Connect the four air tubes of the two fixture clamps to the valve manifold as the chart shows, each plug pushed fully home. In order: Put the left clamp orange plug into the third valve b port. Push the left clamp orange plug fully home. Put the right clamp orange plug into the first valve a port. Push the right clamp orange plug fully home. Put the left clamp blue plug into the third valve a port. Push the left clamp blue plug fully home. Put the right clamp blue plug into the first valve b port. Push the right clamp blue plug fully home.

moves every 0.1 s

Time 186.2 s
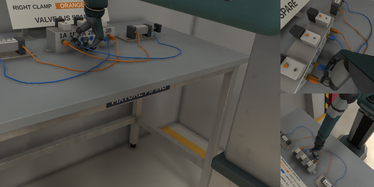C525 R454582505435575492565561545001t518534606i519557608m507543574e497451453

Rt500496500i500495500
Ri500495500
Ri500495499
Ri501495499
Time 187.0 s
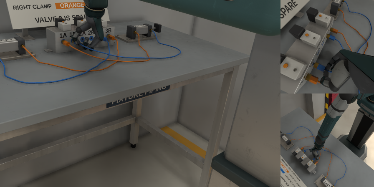C525 R454582505435575492565561545000t518534606i519550607m507543573e497451453

Rt500504501
Rt500505500i500500499
Rt500505500
Rt500502499i500497498
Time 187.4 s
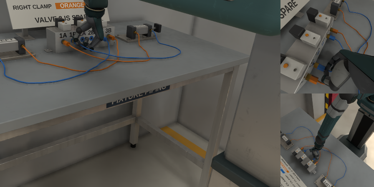C525 R454582505435575492565561545000t517537607i519552609m506543574e497451453

Rt501507496i502491494m501500498
Rt502512492i503486490m501500497
Rt502515491i503485489m500500497
Ri503486490m500500497
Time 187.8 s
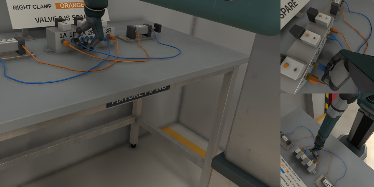C525 R454582505435575492565561545000t518538605i520549607m507543571e497451453

R499500502m500500497
R497500504m500500497
R495500507m500500497
R493499509m500500497
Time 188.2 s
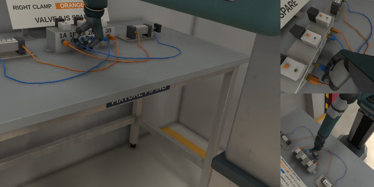C525 R454582505435575491565561544000t518539605i520549607m506543568e497452453

R491498511m500500497
R490498513m500500497
R491499512m500501498
Rm500501498
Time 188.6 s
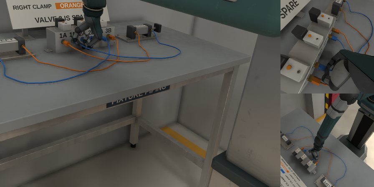C525 R453582506435575491565562544000t518539605i520549606m507544564e497454454

hold
Rm500501499
hold
R493498510
R496498506
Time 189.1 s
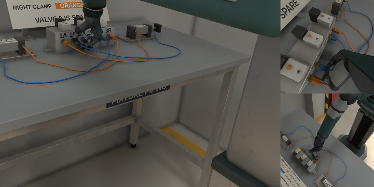C525 R453583506435575492565562544000t518539605i520549606m507545563e497454454

R499498502
R502499499
R503499497
hold
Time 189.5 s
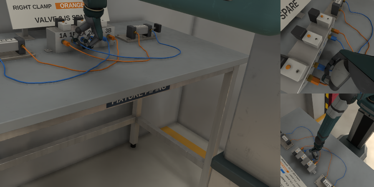C525 R453582506434575492565561545000t518539605i520549607m507545563e497452453

Rt501510495i502490493
Rt501511494i502489492
Rt502513493i503488491
Rt501510494i502491493m500500501
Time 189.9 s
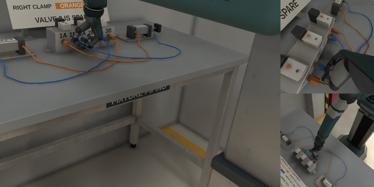C525 R453582506435575492565561545000t518538606i520549607m507545563e497452453

Rt500500498i500504498m500500502
Rt499488501i498518501m500500506
Rt499484501i498520501m500499506
Rt499485501i497522501m500500506
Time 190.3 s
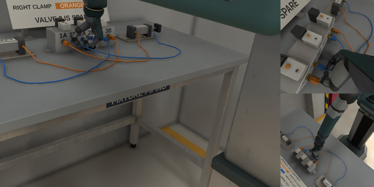C525 R454582506435575492565561545009t517530606i518563607m507545568e497452453

Rt499490502i498511500m500500506
Rt500496500i499504500m500499505
Rt500499500
R503496500
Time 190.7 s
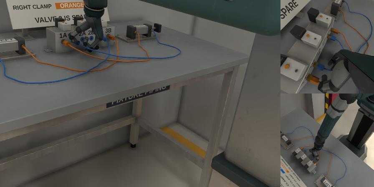C525 R454582506435575492565561545022t517521607i517573608m507543574e497452453

R507490501500501500500
R512482498500502500500
R517474493500502500500
R519471485503499501500
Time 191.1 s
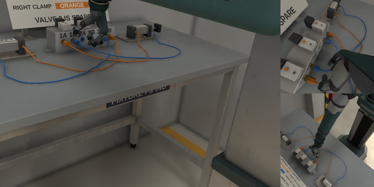C525 R459575505434575493566561543022t517521606i517572608m507543574e500444453

R519474475507495502500
R518480470510492502500
R516485469512490502500
R514488472512490502500
